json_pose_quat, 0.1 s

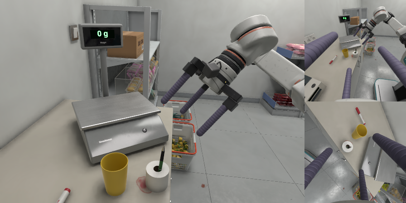R 517 -209 236, 63 11 -77, 76 12 64, 116. L 492 170 379, 17 -98 -14, -97 -19 15, 116. Camera 627 225 471, -6 -90 -42, -100 5 4
{"right": {"position": [0.517, -0.209, 0.236], "rotation": [0.215, 0.609, 0.717, 0.262], "gripper": 0.116}, "left": {"position": [0.492, 0.170, 0.379], "rotation": [0.459, 0.613, -0.441, 0.468], "gripper": 0.116}}

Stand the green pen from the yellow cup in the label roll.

{"done": true}
